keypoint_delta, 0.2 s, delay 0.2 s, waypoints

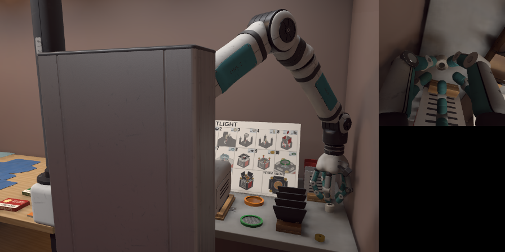R 470 408 936, 0 100 0, -55 0 84, 40, tips 0 -28 147, 26 -8 147, 17 23 147, -16 23 147, -26 -8 147. Base. Camera 1262, 0 17 99, 100 1 0

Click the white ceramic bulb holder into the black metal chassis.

R499502500504500496500500503i501500500m500500500r499501500l499500500 B500500500
